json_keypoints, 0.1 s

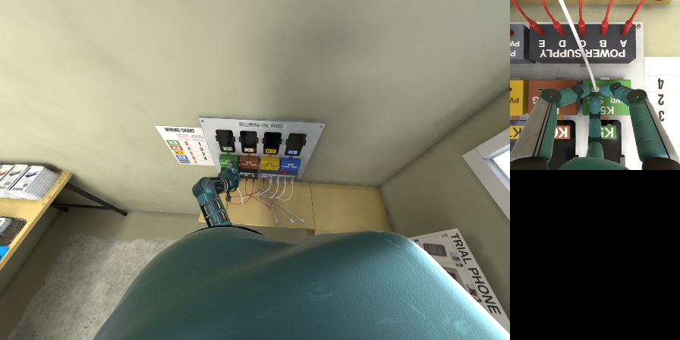R 537 -163 216, 72 -48 -50, 68 59 44, 15, tips 0 -18 152, 16 9 152, -9 5 149. Base. Head -30 57. Camera 91 -34 909, 47 -27 -84, -49 -87 0
{"arm": {"points": [450.0, -105.4, 275.7, 525.1, -173.0, 208.7, 548.8, -152.7, 223.8], "thumb": [0.0, -18.0, 152.1], "index": [15.7, 9.1, 152.4], "middle": [-9.5, 5.5, 149.3]}, "base": [0.0, 0.0, 0.000], "head": [-0.516, 1.001]}

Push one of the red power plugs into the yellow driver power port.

{"arm": {"points": [437.4, -97.2, 281.6, 510.9, -166.2, 213.6, 537.9, -143.1, 230.8], "thumb": [0.0, -18.7, 152.9], "index": [15.4, 8.9, 152.7], "middle": [-14.9, 8.4, 151.7]}, "base": [0.1, 0.0, 0.000]}
